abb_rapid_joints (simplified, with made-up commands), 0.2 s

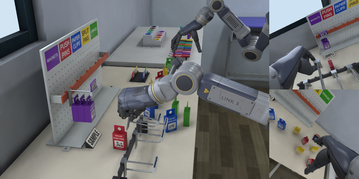R joints 66 46 -50 113 42 -98 10, 461 -318 985, 0 -1 -100, 100 0 0, 96, tips 15 -12 123, 21 106 124, 4 106 125, -13 107 122, -28 104 102. L joints 63 58 -70 88 55 -49 20, 621 292 962, 29 -28 -91, -96 -3 -29, 1, tips 15 -35 124, 16 -57 125, 7 -45 63, -10 -42 56, -22 -41 51. Torso joints 569. Base. Camera 457 1057 1388, 17 -90 -40, -99 -17 -3
T_ROB_R: MoveAbsJ [65.6,45.9,-49.9,113.4,41.8,-98.3,10.2], v10, fine, tool0;
T_ROB_R: g_MoveTo 96.0;
T_ROB_R: Set_thumb [15.0,-12.0,123.1];
T_ROB_R: Set_index [21.1,105.6,124.2];
T_ROB_R: Set_middle [4.0,106.3,125.3];
T_ROB_R: Set_ring [-12.5,106.7,121.6];
T_ROB_R: Set_little [-28.1,104.3,102.2];
T_ROB_L: MoveAbsJ [62.6,58.2,-70.0,87.6,55.5,-49.2,19.8], v10, fine, tool0;
T_ROB_L: g_MoveTo 1.0;
T_ROB_L: Set_thumb [14.6,-35.1,123.9];
T_ROB_L: Set_index [16.0,-57.1,124.6];
T_ROB_L: Set_middle [6.7,-45.0,62.7];
T_ROB_L: Set_ring [-9.9,-42.4,56.1];
T_ROB_L: Set_little [-21.8,-41.4,51.1];
Set_torso [568.8];
Set_base [0.0,0.0,0.0];

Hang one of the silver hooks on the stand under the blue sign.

T_ROB_R: MoveAbsJ [65.7,45.8,-49.8,113.2,41.9,-98.2,10.0], v300, fine, tool0;
T_ROB_L: MoveAbsJ [62.4,58.3,-70.0,87.7,55.2,-49.3,20.1], v300, fine, tool0;
T_ROB_L: g_MoveTo 0.0;
T_ROB_L: Set_thumb [16.7,-50.3,118.7];
T_ROB_L: Set_index [18.0,-45.0,120.5];
T_ROB_L: Set_middle [6.6,-45.0,62.6];
T_ROB_L: Set_ring [-9.9,-43.1,55.3];
T_ROB_L: Set_little [-21.7,-42.1,51.1];
Set_base [10.5,-41.9,-0.5];
